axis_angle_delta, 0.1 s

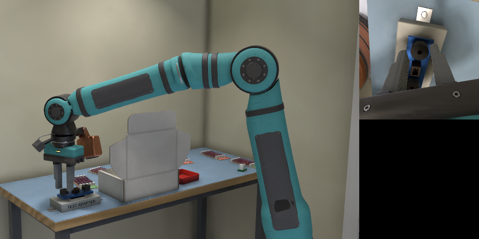R 720 29 68, 0 0 -100, 98 -21 0, 30. Camera 77 1273 498, 23 -96 -17, -97 -24 2

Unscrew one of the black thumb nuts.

position: 0.0 0.0 -0.7; rotation: 0.00 0.01 -1.00 13.8
